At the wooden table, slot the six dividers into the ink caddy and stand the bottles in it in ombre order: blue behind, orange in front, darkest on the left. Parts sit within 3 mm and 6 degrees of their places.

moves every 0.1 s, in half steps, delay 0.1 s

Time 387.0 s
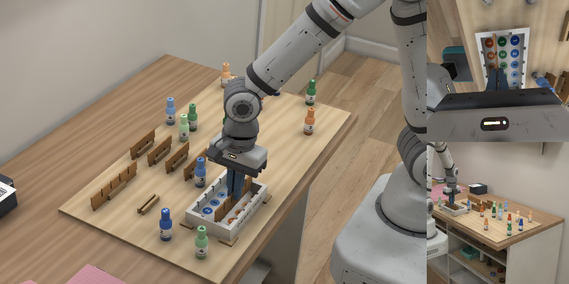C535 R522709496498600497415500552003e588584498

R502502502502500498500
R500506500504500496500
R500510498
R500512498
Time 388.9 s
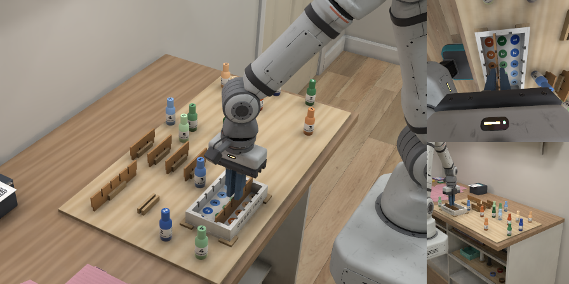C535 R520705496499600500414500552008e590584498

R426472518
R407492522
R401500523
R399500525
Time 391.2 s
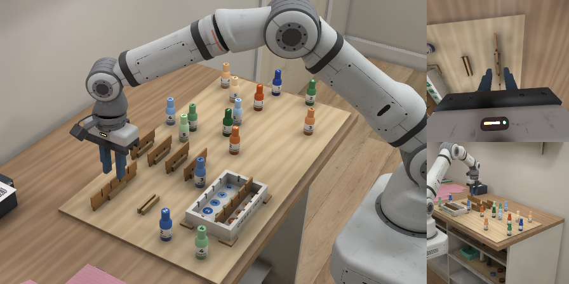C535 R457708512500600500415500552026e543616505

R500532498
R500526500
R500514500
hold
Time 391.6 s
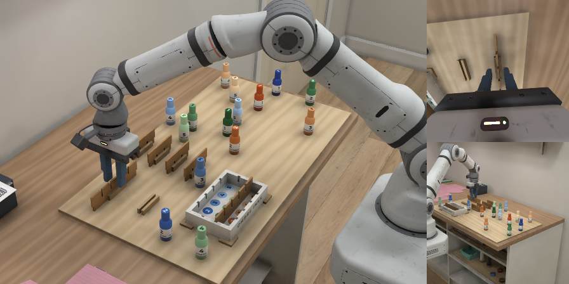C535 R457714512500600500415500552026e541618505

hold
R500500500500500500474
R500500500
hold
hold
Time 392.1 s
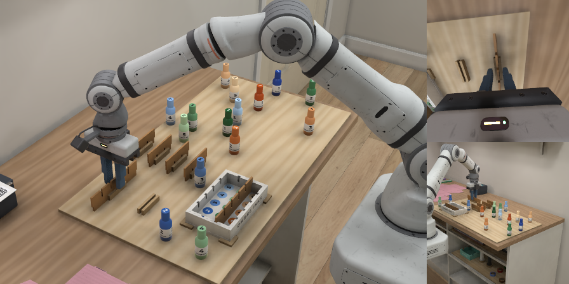C535 R457714512500600500415500552013e541618505

hold
hold
hold
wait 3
R502480500
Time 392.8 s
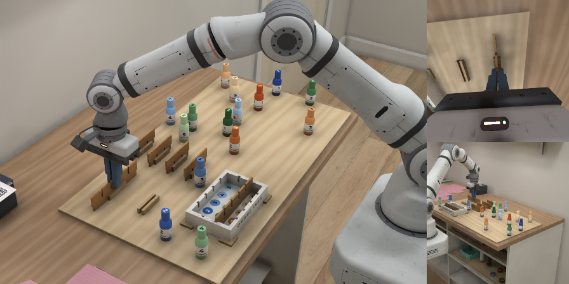C535 R457714512500600500414500552003e541618505

R502458500
R510432497
R521420494
R543422491
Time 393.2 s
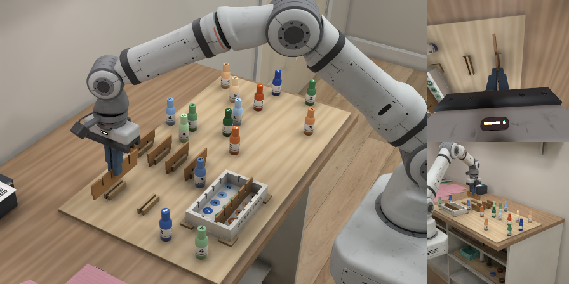C535 R460699511499600500415500552003e546612504

R568434487
R586458483
R597478480
R599492479
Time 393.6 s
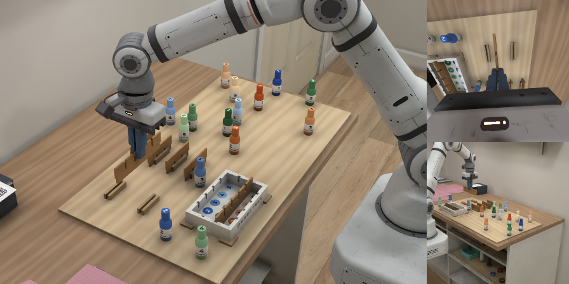C535 R476692508499600500415500552003e562598502

R601496479
R601500479
R601500481
R599506481
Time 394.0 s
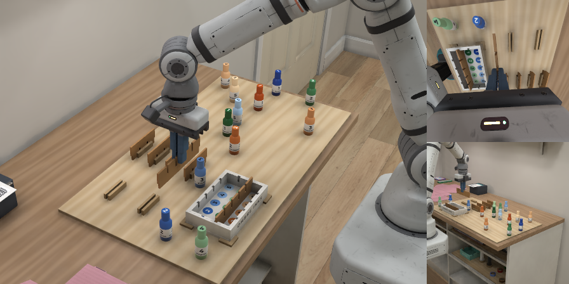C535 R498692503499600500414500552003e579588500

R592516482
R572536484
R549552489
R525550495
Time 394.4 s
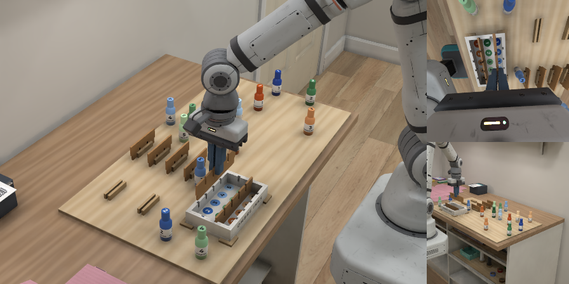C535 R514699500500600500414500552003e588584499

R510538499
R502520500
hold
hold
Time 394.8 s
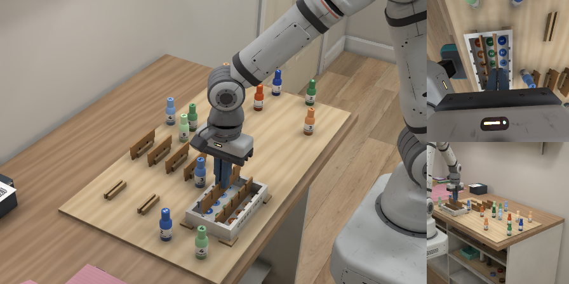C535 R515704500500600500414500552003e586585499

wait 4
R500502500
R500504498498500502500
R500510498
R502516500496500502500
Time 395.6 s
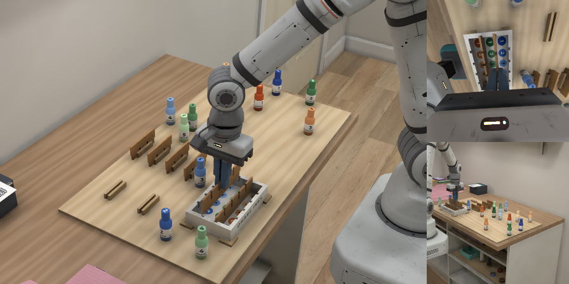C535 R515705500499600499415500552003e585585499

R502518502
R500514502498500502500
R500510500
R500506500
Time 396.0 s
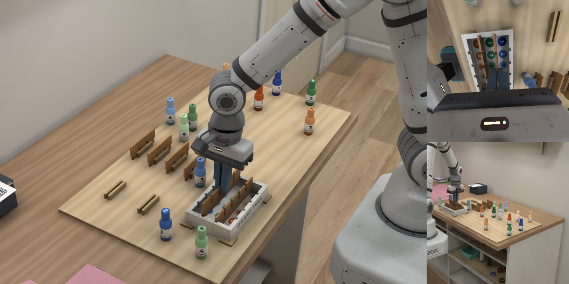C535 R515708500498600497414500552003e583586499

R502504500
R504502502502500500500
R502502502504500498500
R500504500
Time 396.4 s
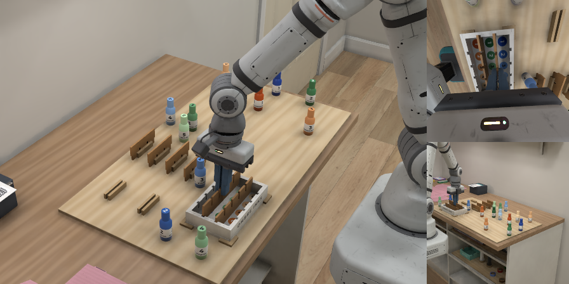C535 R515709500498600498414499552003e583586499

R500508498502500498500
R500512498502500498500
R500514498
R500512500
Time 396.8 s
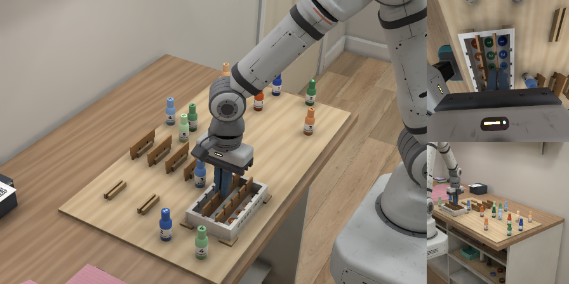C535 R515711500499600500414500552003e581587499

R500506500
R500502500
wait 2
R500500500500500500514
R500500500500500500506
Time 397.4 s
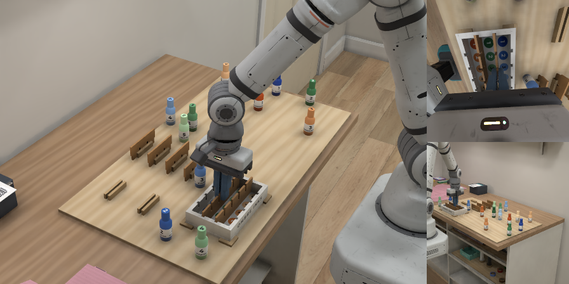C535 R515712500500600500414500552003e580587499

hold
hold
R500488500
R500468500
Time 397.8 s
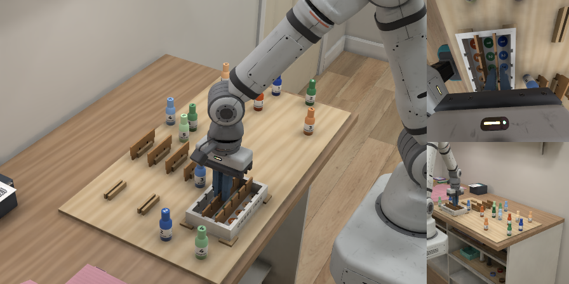C535 R515712500500600500414500552008e581587499

R497446508
R492434521
R479442546500500500518
R466466573
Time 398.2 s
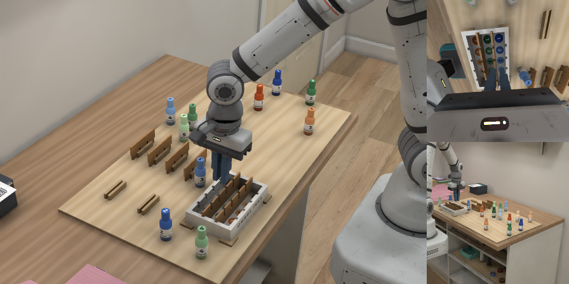C535 R513699505499600500414499552008e587585500

R458490592
R457500600
R462512592
R468534575
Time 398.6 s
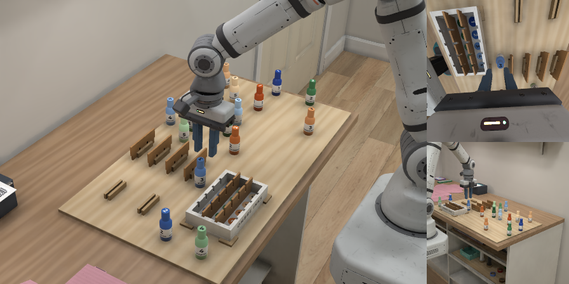C535 R504698525500600499414500552026e579588508

R476546550
R489544523
R497530508
R500514500
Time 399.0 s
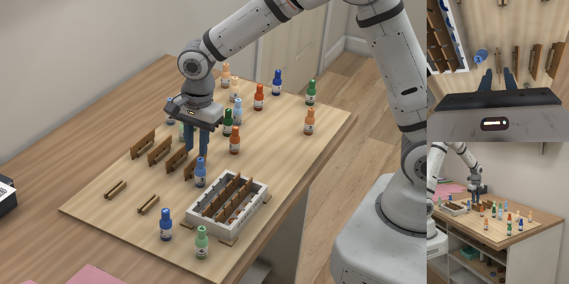C535 R501707532500600500414500552026e572592512

hold
hold
hold
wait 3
R500514500
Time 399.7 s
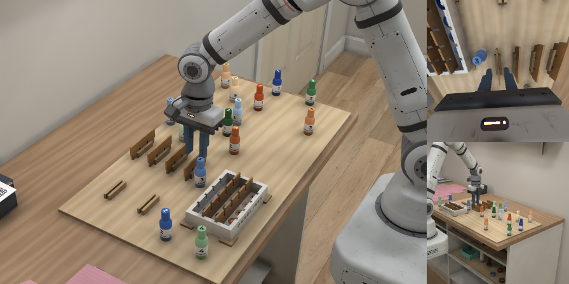C535 R501708532500600500414500552026e572592512

R500528500
R500530500
R500524500
R500514500
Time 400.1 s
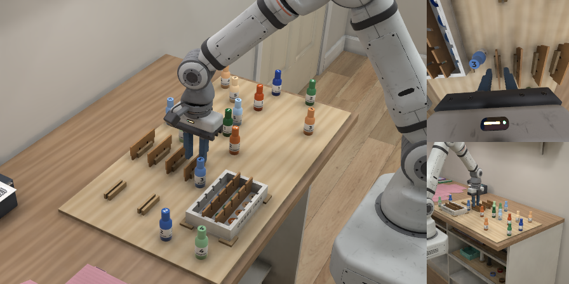C535 R501713532500600500414500552026e569594513

hold
hold
R502500500500500500474
hold
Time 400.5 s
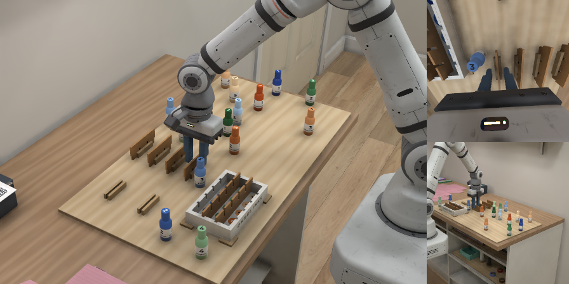C535 R501714532500600500414500552026e568594513

hold
R500498500
hold
hold
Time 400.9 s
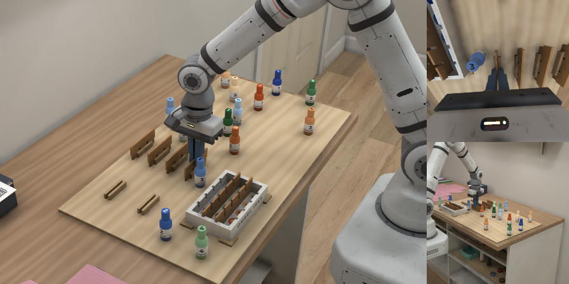C535 R501714532500600500414500552003e569594513

hold
hold
R500478500
R500456498498504500500
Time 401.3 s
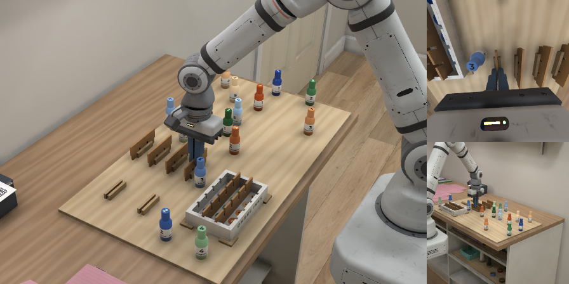C535 R501712532500600500414500552003e569594512

R502450498500516500500
R502456498500530500500
R504462496500536500500
R507464493500538500500
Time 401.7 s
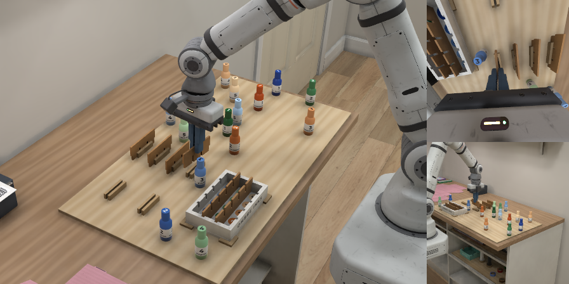C535 R502703532499600500426500567003e575591511

R509466491500538500500
R509470489500538500500
R513474487500538498500
R516474484500538498500
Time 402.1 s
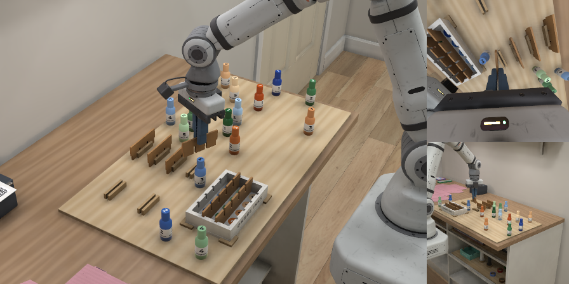C535 R504696529500600500448500585003e580588509

R520478480500540500500
R522482478500540500500
R523486476498538500500
R525488475498538500500
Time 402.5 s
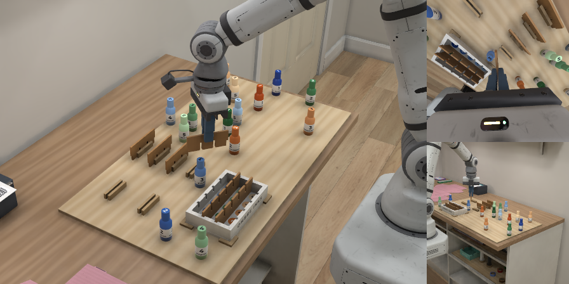C535 R508692525499600500475500597003e586585506

R529492471500538498500
R532496467500538498500
R532500467500538500500
R534498467500538500500
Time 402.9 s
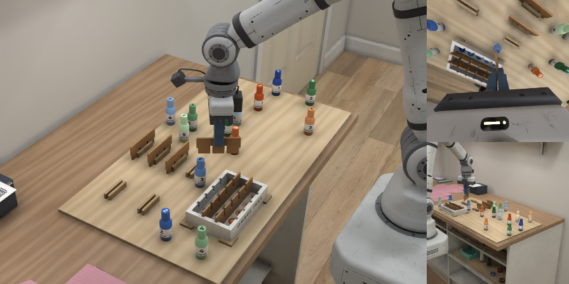C535 R515691518500600500504500600003e592583503

R532500467500538500500
R529504471500538500500
R525510475498538500500
R522516478498538498500
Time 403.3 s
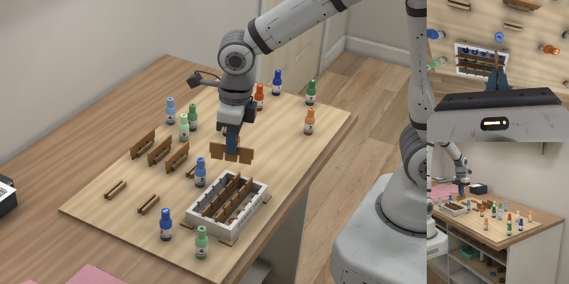C535 R521692511499600500532500595003e598582501

R518522482500536498500
R514528485500530500500
R509534491500518500500
R504534496
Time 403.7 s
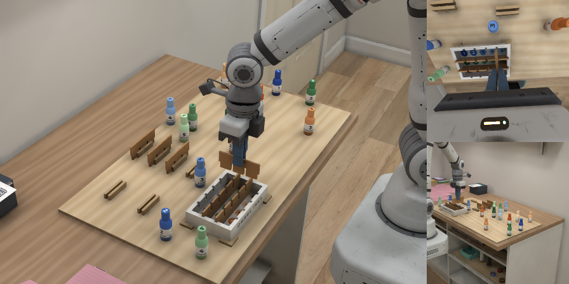C535 R524698508500600500552500586003e596582501

R502522498
hold
hold
hold
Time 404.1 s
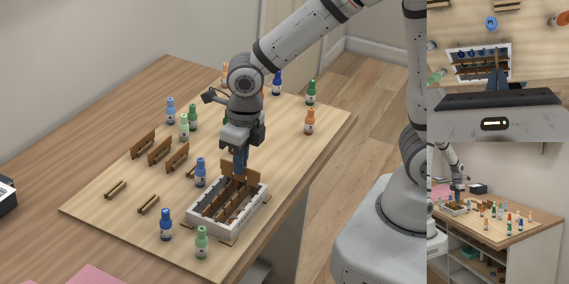C535 R525701508500600500552500585003e595582501

hold
R500500500
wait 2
R500502500
R500506500
R500514500502500502500
R500520500
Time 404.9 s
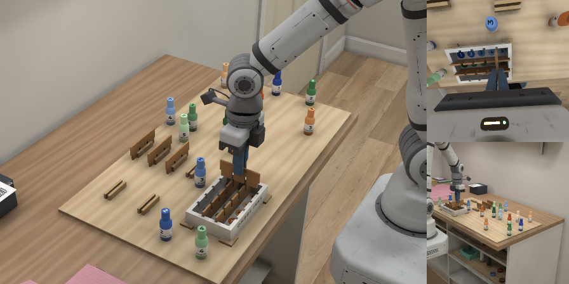C535 R524703508500600500552500585003e594582501

R502522500502500504500
R502520500502500504500
R502516500504500504500
R500510500504500504500
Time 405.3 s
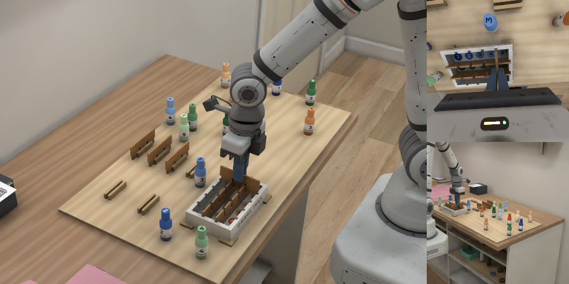C535 R525707508497600502552500585003e592583501

R500506500
R498504500500500502500
R498506500
R500506500
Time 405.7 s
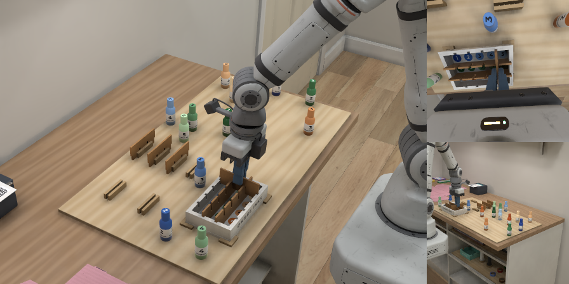C535 R524708508495600503552500585003e592583501

R502504500
R502502498500500498500
R502504498496500496500
R500506500495500493500
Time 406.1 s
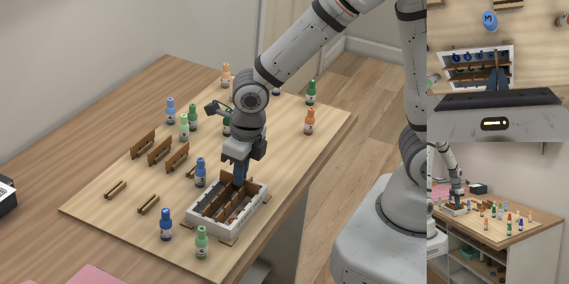C535 R525709508496600502552500585003e591583501

R500506500497500494500
hold
hold
hold
R500506500
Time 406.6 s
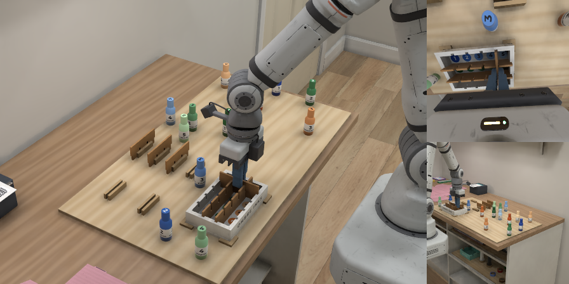C535 R525710508499600500552500585003e589584501

R500512500498500498500
R500512502
R500508502500500500515
R500504500500500500506
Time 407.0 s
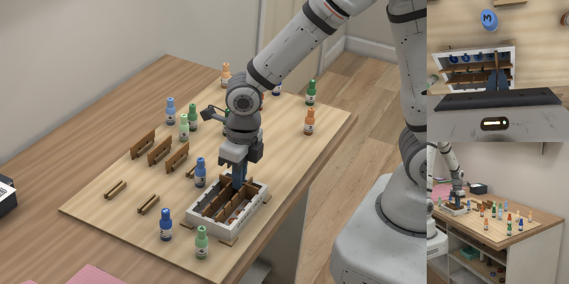C535 R524712508500600500552500586003e587585502

R500502500500500500500
hold
R500496500
R500482500500498500500
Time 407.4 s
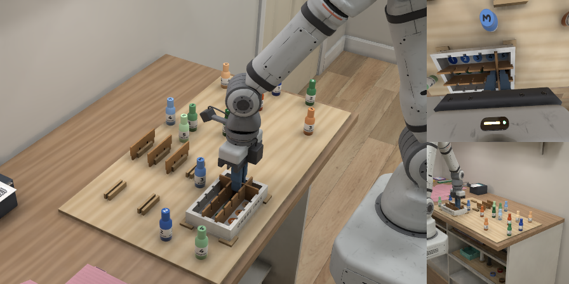C535 R524712508500600500552500586008e586585502

R500466500500492500500
R500456502500480500500
R496456504500470500518
R491462507500464500500
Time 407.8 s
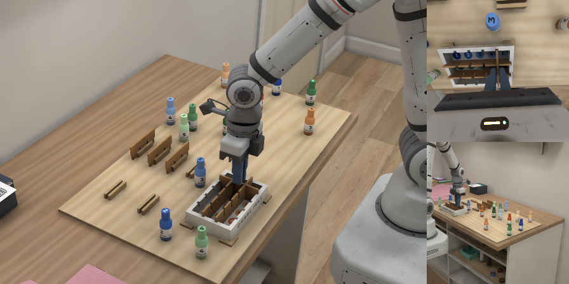C535 R524705508500600500543500590008e592583501

R487468511500462500500
R480474518500462500500
R474482521500462500500
R469490527500462500500
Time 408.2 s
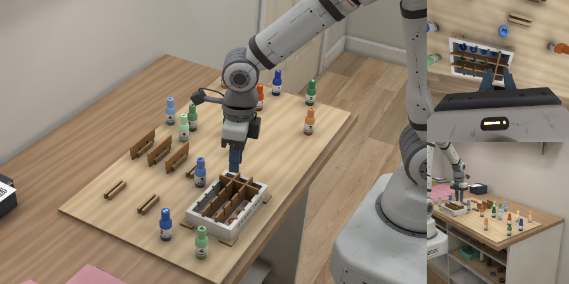C535 R521698511500600500516500599026e593583502

R467496531500462500500
R464498532500462500500
R462500534500462500500
R460500534500462500500
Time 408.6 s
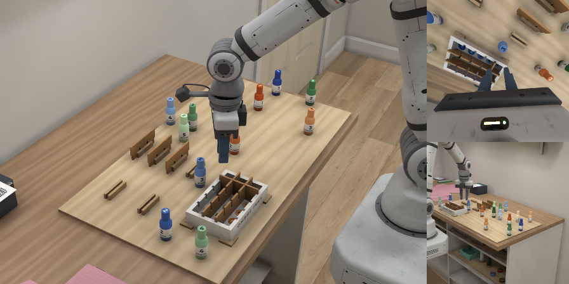C535 R513697518500600500487500599026e586585505

R460500534500462500500
R462500534502462502500
R462500534502462502500
R462500534500464500500
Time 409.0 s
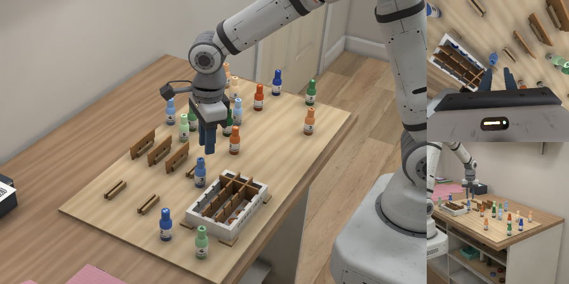C535 R505698526500600500459500591026e579588508

R462500534500464500500
R462502532500462500500
R465504530500462502500
R469510527500462502500
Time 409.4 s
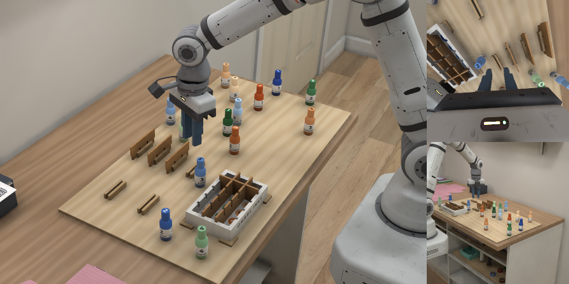C535 R497698533500600500435500576026e572592512

R473514523500462500500
R480522518502466500500
R484532514502472500500
R491534509500484500500
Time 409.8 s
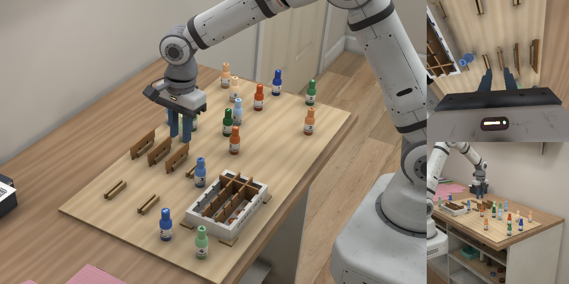C535 R491703538500600500416500554026e567596514

R495534506500494502500
R498522502
R500508500500500500500
hold
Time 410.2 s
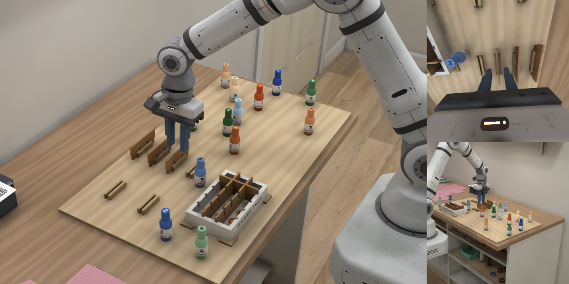C535 R490708538500600500414500552026e564598515

R500498500
hold
hold
hold
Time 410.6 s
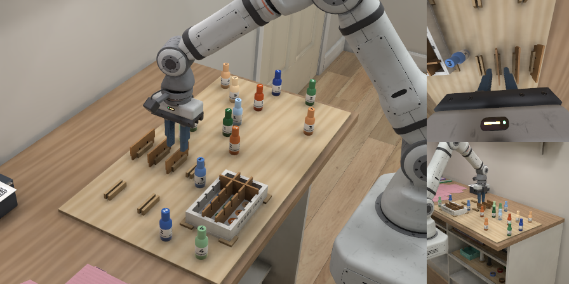C535 R490708538500600500414500552026e564598515

R502514500
R502526500
R502530500
R500524500
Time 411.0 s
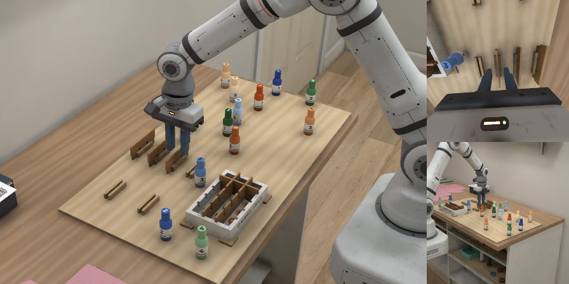C535 R490712539500600500414500552026e562599516

R500514500
hold
hold
R500500500500502500474
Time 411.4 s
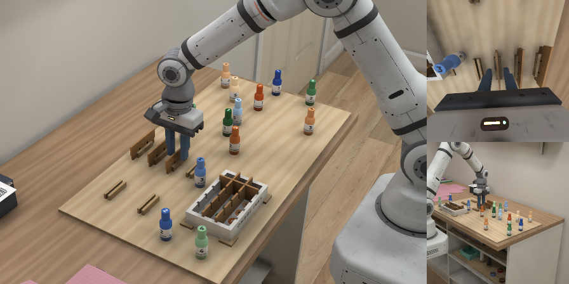C535 R490714539500600500414500552026e562600516

R500500500
hold
hold
hold
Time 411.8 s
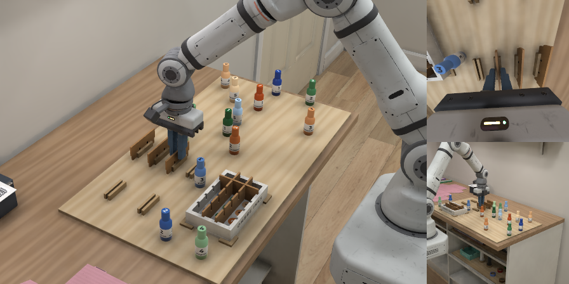C535 R490714539500600500415500553004e561600516

hold
hold
hold
R500478498
R502456498500502500500
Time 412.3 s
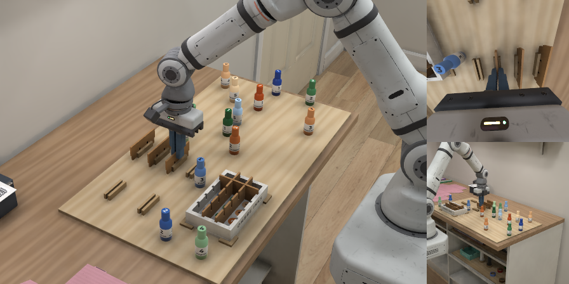C535 R490712539500600500415500552003e562599516

R504446496500514502500
R505450494500528500500
R507454493500536498500
R509456489500538500500
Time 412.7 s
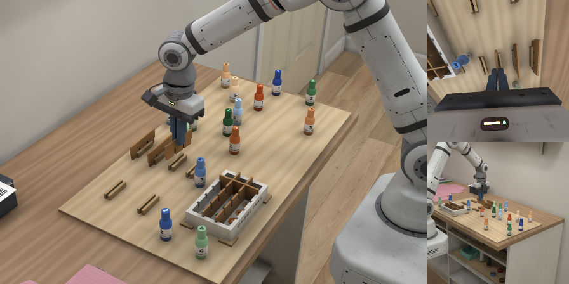C535 R491701537500600500425500567003e568595514

R514460483500540500500
R516466480498540500500
R519474476498538500500
R523476472500538498500
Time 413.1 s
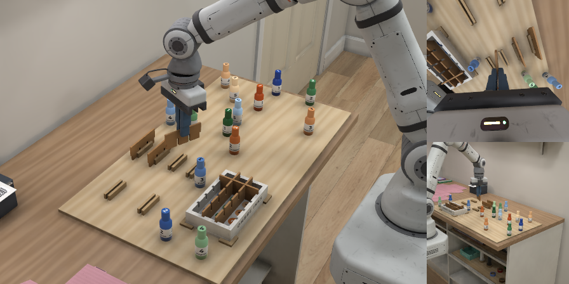C535 R495694533499600499448500586003e574591511

R528482467500538498500
R530486463500538500500
R532492461500538500500
R535496458500538498500
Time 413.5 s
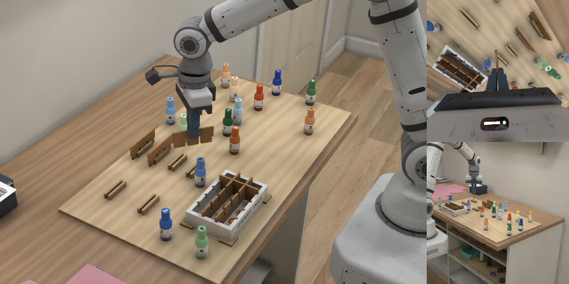C535 R501691525499600500475500597003e580588507

R537498456500538498500
R537498454500538500500
R537498454498538500500
R537500456498538500500
